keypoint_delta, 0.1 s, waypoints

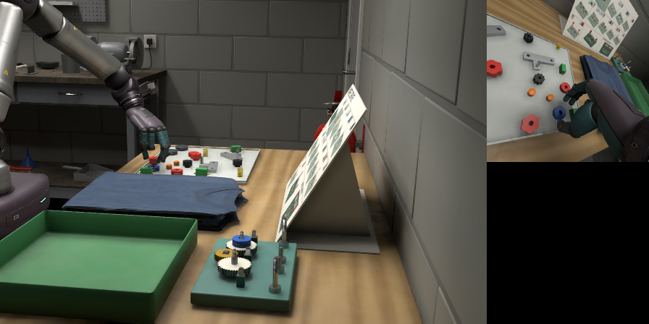R -235 364 1543, 0 100 0, 80 0 -61, 40, tips 15 19 124, 24 74 125, 6 75 125, -10 41 66, -21 39 60. Base. Camera 412, 0 24 97, 100 -2 0

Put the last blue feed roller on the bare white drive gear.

R499508501497500501505499497t500499500i500500500m500500500r500500500l500500500 B500500500
